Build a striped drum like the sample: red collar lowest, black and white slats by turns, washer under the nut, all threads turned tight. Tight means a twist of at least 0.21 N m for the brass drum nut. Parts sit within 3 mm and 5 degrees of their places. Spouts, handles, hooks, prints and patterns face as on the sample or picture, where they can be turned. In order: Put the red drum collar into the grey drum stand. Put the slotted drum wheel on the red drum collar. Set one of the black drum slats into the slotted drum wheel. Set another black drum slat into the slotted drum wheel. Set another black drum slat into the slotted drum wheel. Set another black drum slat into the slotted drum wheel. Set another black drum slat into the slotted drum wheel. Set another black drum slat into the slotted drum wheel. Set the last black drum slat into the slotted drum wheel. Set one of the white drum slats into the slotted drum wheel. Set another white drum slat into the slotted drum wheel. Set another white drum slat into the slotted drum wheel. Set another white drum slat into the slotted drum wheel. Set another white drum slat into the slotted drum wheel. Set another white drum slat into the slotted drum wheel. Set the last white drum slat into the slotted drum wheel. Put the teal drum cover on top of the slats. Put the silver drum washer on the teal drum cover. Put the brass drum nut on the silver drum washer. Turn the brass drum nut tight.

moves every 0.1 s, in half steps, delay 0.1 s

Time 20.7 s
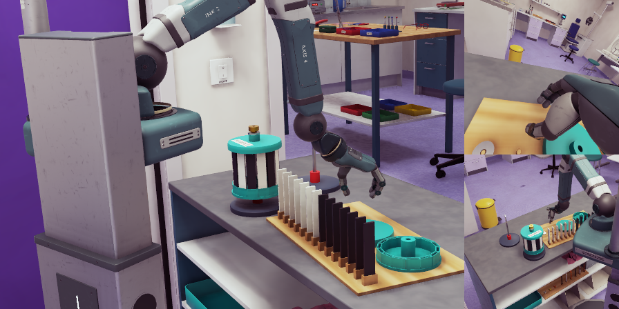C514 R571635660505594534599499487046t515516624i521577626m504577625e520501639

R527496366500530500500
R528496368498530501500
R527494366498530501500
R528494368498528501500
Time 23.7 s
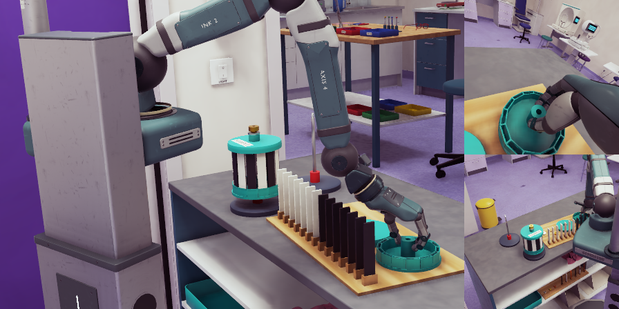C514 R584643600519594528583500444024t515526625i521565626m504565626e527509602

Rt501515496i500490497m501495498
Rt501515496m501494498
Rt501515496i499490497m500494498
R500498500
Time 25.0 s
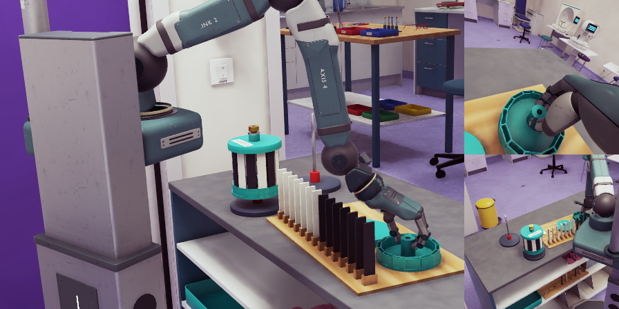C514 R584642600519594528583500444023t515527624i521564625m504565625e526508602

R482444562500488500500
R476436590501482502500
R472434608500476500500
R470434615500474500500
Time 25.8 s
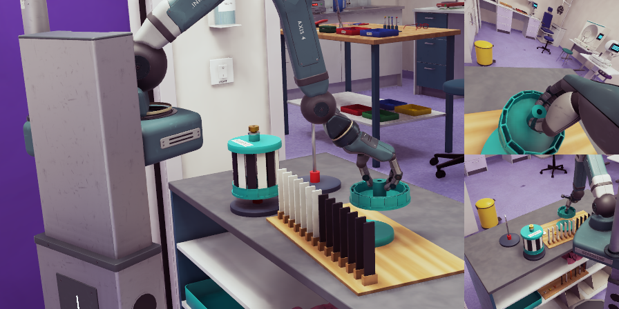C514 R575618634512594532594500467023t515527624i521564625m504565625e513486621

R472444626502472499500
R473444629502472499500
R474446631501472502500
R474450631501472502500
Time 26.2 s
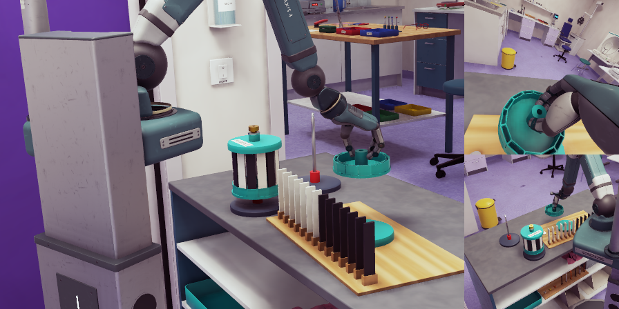C514 R569606658505594534599499486023t515527624i521564625m504565625e503478631

R474452631500472500500
R474454631502472499500
R473456634502474499500
R473460634500474500500
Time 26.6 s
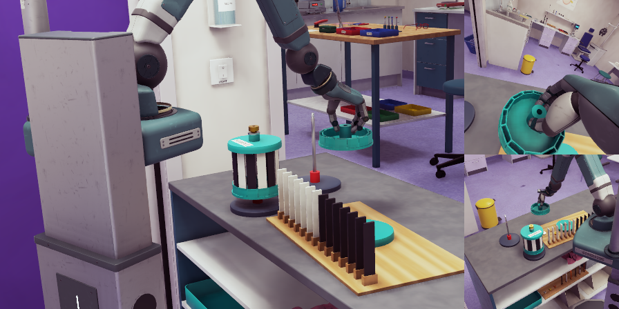C514 R564597684498594534600500506023t515527624i521564625m504565625e494474639

R471464634500474500500
R471466634500476500500
R469470635502476499500
R468476633502478499500
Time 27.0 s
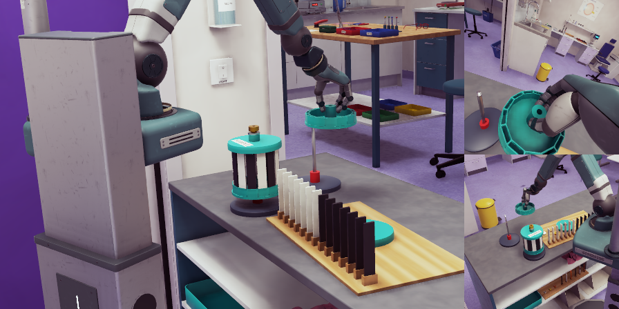C514 R559589710492594533597500524023t515527624i521564625m504565625e490475647

R468484627501480502500
R472492615501482502500
R479504582502488499500
R486514550502492499500
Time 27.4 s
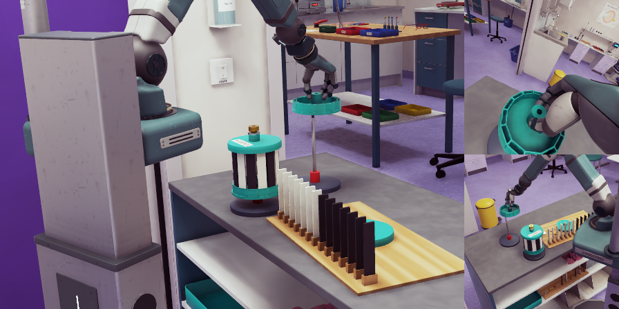C514 R553586736487594531592501538023t515527624i521564625m504565625e489480657

R493510522
hold
hold
Rt503515496
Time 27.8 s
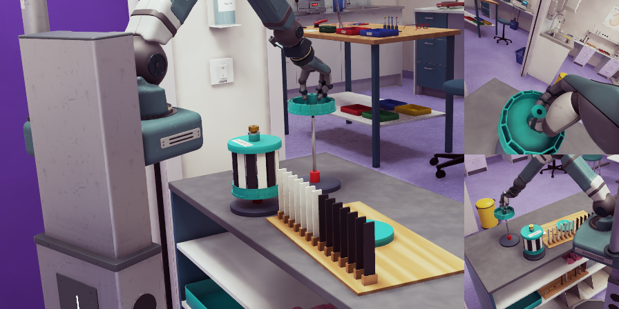C514 R551588742486594531591500541023t515527624i521564625m504565625e489482660

R502500499
R502504499497496499500
R504508499497494497500
R502512499497496497500
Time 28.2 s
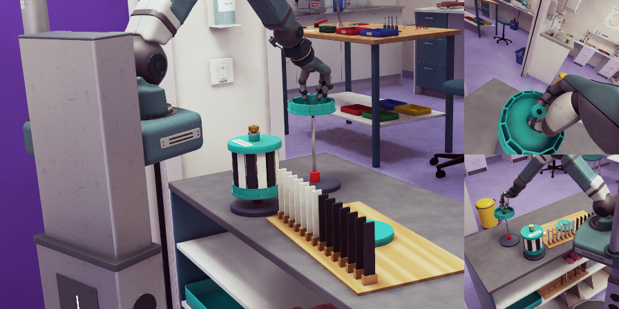C514 R551588742486594530591500542023t516527624i521564625m504564625e489483660

R502514499
R500514500
R500514500
R500514500
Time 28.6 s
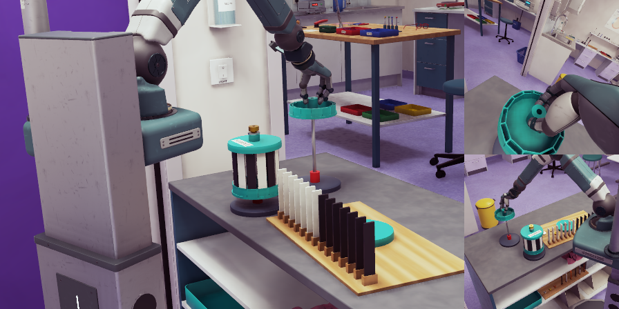C514 R551591742487595529590499544023t516527624i521564625m504564625e490484661

R500514500
R499516498
R499520498t500515496
R500532500
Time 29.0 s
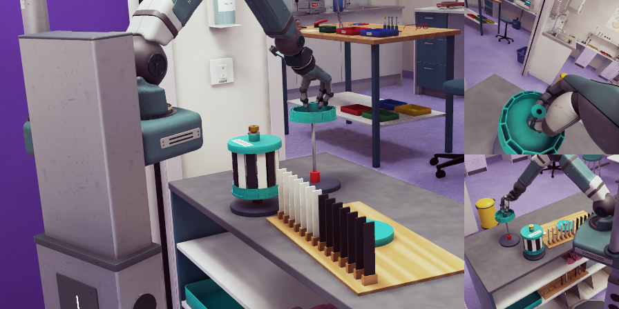C514 R551595742487595529590499544023t516527624i521564625m504564625e491486663

R500546500
R500556500
R500560500
R500562500
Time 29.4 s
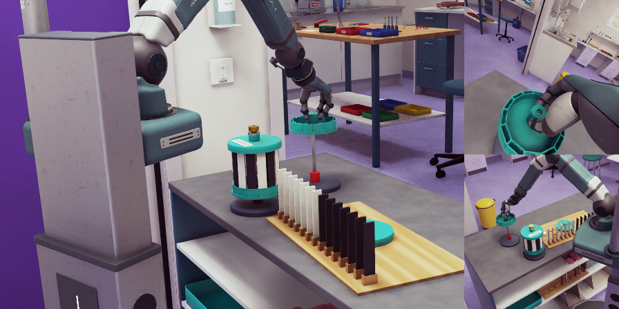C514 R551603742486595529590500544023t515527624i521564625m504564625e494491666

R500562500
R500562500
R502560499
R502562499
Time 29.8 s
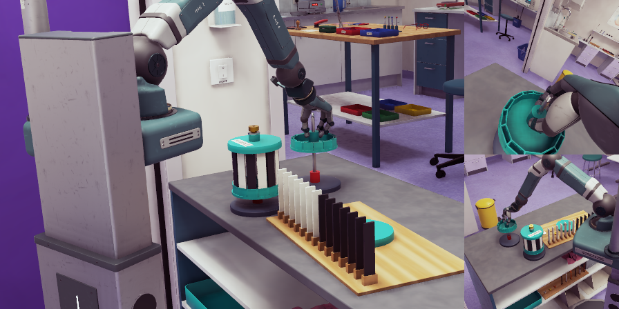C514 R551617742486595529590500544023t515527624i521564625m504564625e498499670

R500560500
R500554500
R500542500
R502530499
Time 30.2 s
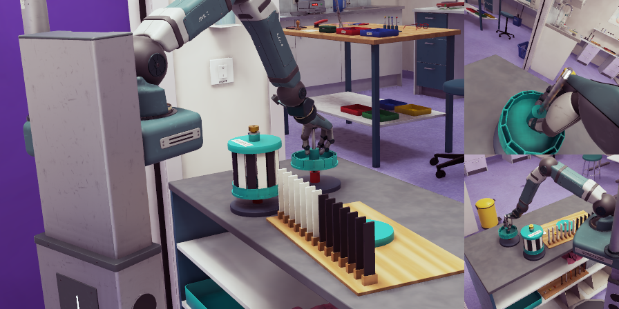C514 R551629742486595529590500544023t515527624i521564625m504564625e501508674

R502520499
hold
hold
hold
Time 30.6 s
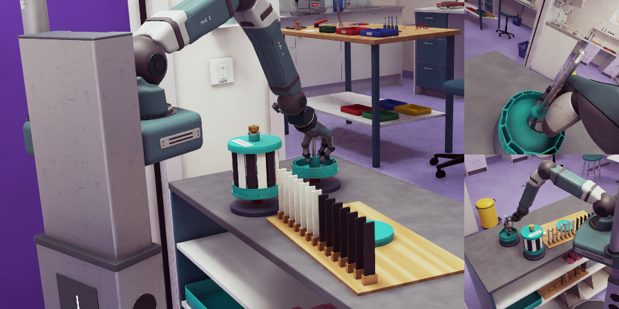C514 R551633742487595529590499544023t515526624i521564625m504564625e502511675

R500502500t502512497i500493498m500497499
Rt500504499i500498499m500499499
Rt500499500i500501500m500501500
R500500500t500497500i500503500m500503500
R504488492t500495500i500505500m500505500
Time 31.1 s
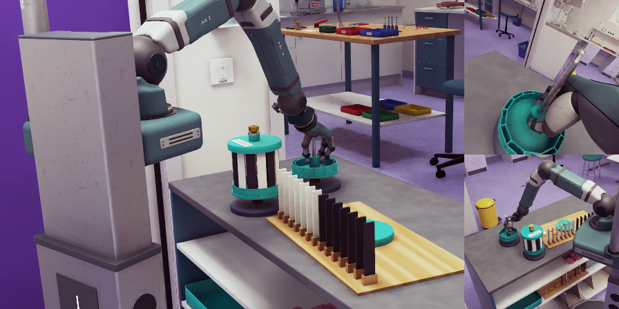C514 R551634742487595529590499544024t515525624i521565625m504565625e502511675

R508476480498502501500t500489500i500513500m500513500
R517460453499508503500t500492500i500511500m500511500
R521452424498514505500t500496500i500507500m500507500
R519458395496520508500
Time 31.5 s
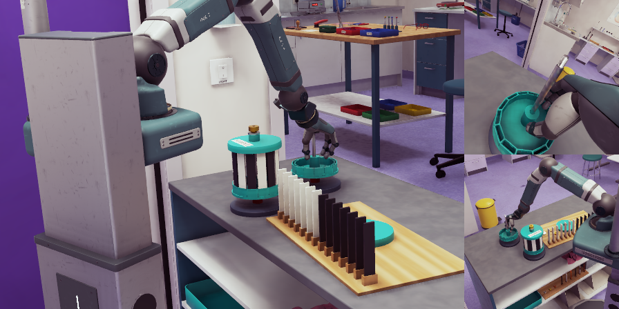C514 R553629738487595528591500542044t515517624i521575625m504576625e502507672

R510474377492522514500
R506482366491526516500
R505484364491528516500
R506484361491528516500
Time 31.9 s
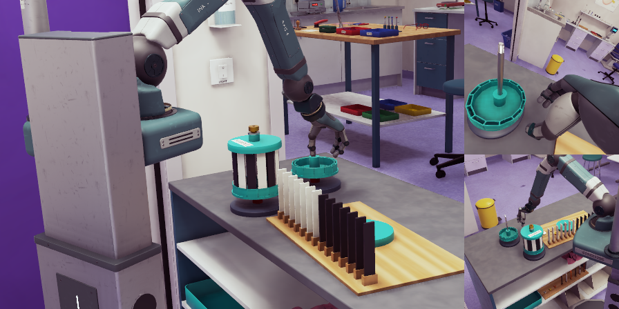C514 R555623714484595527596509527046t515516624i521577625m504577625e503495660

R506484361492530518500
R506486361492532518500
R506486359494534517500
R507484357494536517500
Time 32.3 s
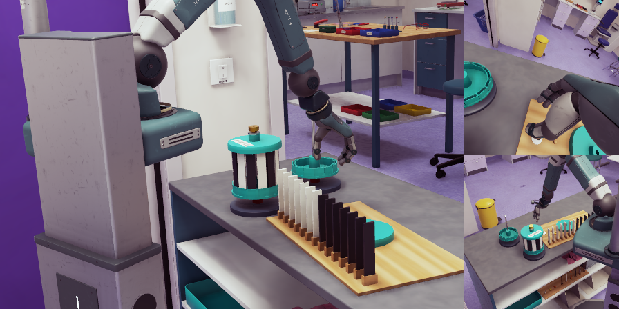C514 R556619687478594527598521505046t515516624i521577625m504577625e504486647

R507484359494538519500
R507484357496538518500
R507484357496540518500
R504486356498540518500
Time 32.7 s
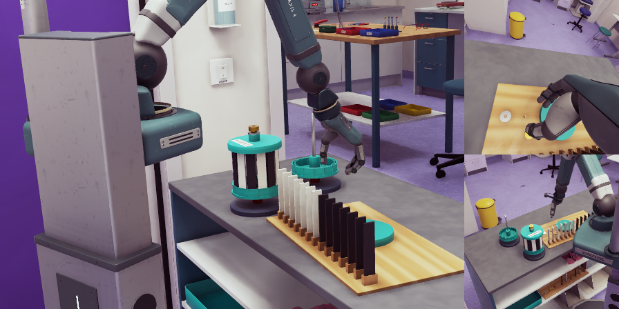C514 R557616659474592530592533479046t515516624i521577625m504577625e504480633

R506486355498542518500
R506484355500542517500
R506484355501544519500
R504484354501544519500
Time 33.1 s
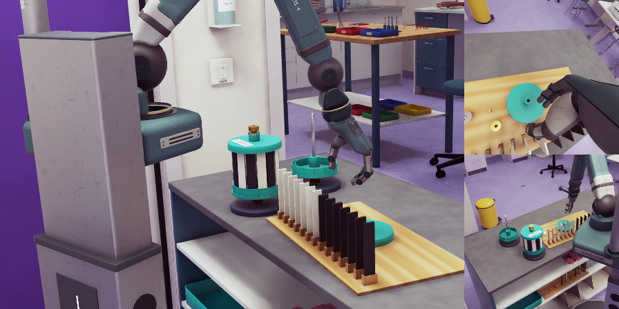C514 R557613631473589537577543453046t515516624i521577625m504577625e503477619

R504484354502542518500
R504484354504542518500
R502486356504542518500
R501486363506540515500
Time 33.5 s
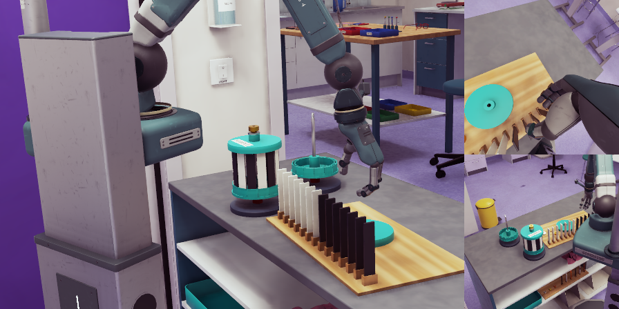C514 R558609603475585547553553434046t515516624i521577625m504577625e503477605

R500486374505536513500
R501490406504526511500
R501494440503516508500
R502498471
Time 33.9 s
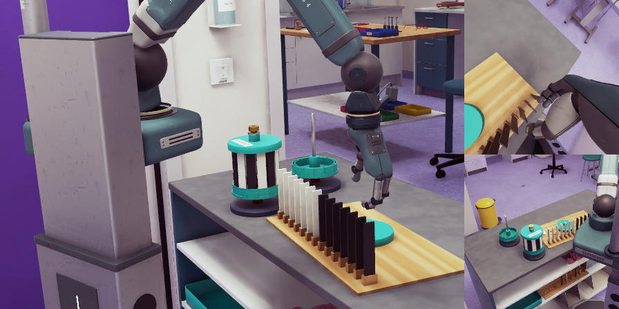C514 R558606578479581556530559425046t515516624i521577625m504577625e503480593

hold
R500500500500500500500
hold
Ri500501500
Rt516508501i501511500m500505501
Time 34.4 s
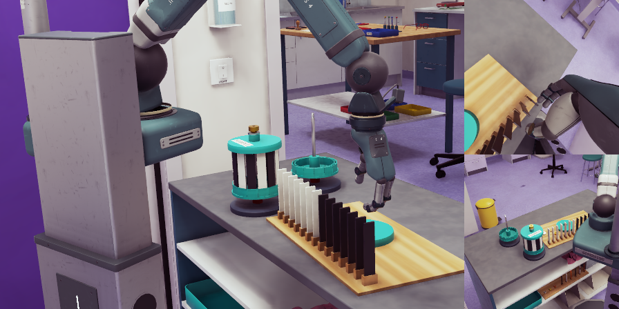C514 R558606575480580557527560425046t515516624i521577625m504577625e503481591

Rt540527494i502533495m500520503
Rt552548478i504554482m500545498
Rt538564461i504549477m501560485
Rt503566454i503529482m501549480
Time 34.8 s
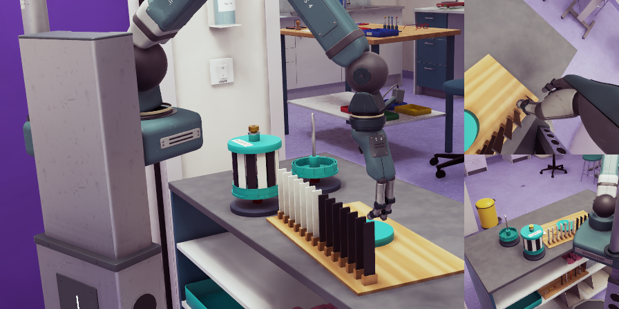C514 R558606575480580557527560425051t562548614i524619617m503608628e503481591

Rt489545468i502513489m501528483
Rt485524481i501507493m500515487
Rt493507495i500496502m500504496
Rt500499501i498473512m500483509
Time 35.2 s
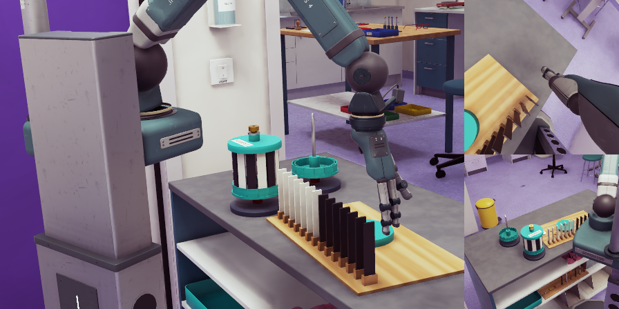C514 R558606575480580557527560425027t559603574i526640600m504650606e503481591

Rt505495505i497451509m500455514
Rt503495505i497452501m500443505
Rt504495504i499467492m500454495
hold
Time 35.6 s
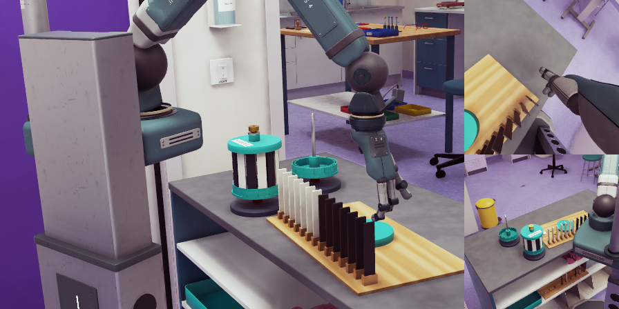C514 R558606575480580557527560425000t561599578i523589610m504599618e503481591

Rt503497501i500495497m500491496
hold
R500502500i499487493m500485492
R500510500
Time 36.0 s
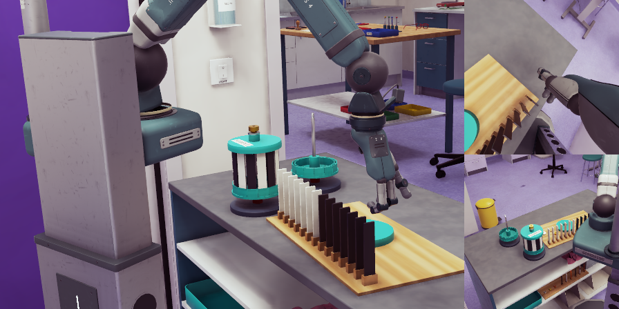C514 R558606575480580557527560425000t564596580i523580605m504584611e503481591

R500518500500502500500i500488492m500487492
R500524500i500497498m500497498
R500526500t499501500i500497498m500497497
R500528500t497502500i500497497m500496497
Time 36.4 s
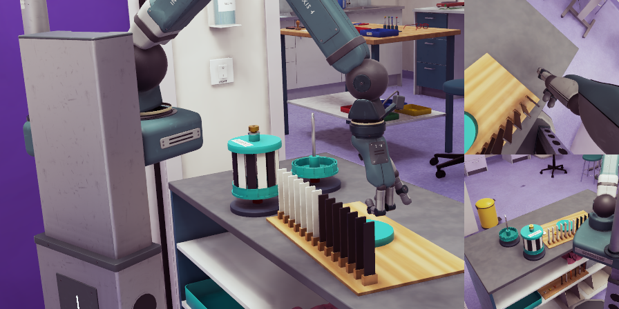C514 R558610575480580557526560424000t564596580i523567597m504569603e505483590

R500526500t495502499i500496497m500495496
R500526500i500496497m500496496
R502522499t503498500i500499500m500499499
hold
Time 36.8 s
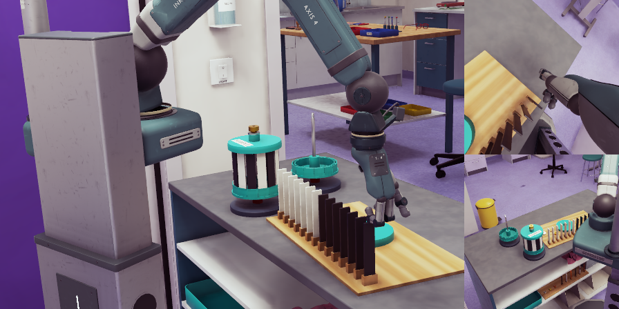C514 R558615575480580557526560424000t559598579i523563594m504564598e507486589

R500504500
hold
hold
Rt505490505
Rt502492504
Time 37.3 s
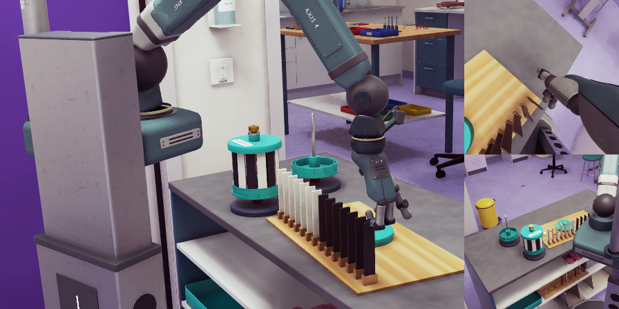C514 R559616575481580557526560424000t564595580i523563594m504565599e508487588

Rt510487506
Rt525471506
Rt525471506
Rt521468504
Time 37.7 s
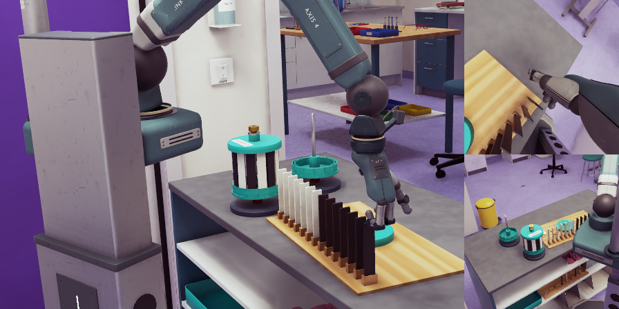C514 R559616575481580557526560424000t582574588i523563594m504565599e508487588

Rt511472503
Rt505474505
Rt504475504
Rt503475501
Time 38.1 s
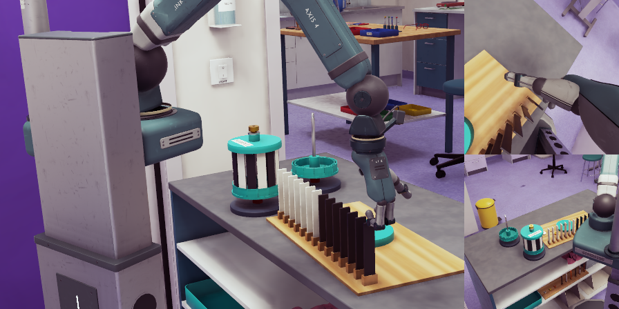C514 R559616575481580557526560424009t597540593i523563594m504565599e508487588

Rt499474502
Rt496475504
Rt495474501
Rt494478501
